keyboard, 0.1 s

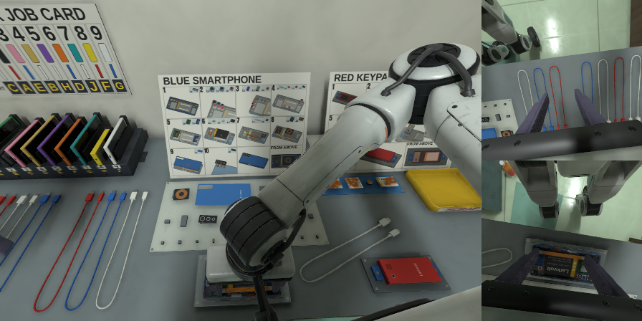R 13 496 116, 0 100 1, -100 0 -5, 103. L -437 362 141, 0 100 0, -100 0 -6, 60. Base. Camera 527, 0 73 69, 100 0 0

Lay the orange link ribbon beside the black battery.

R> x3
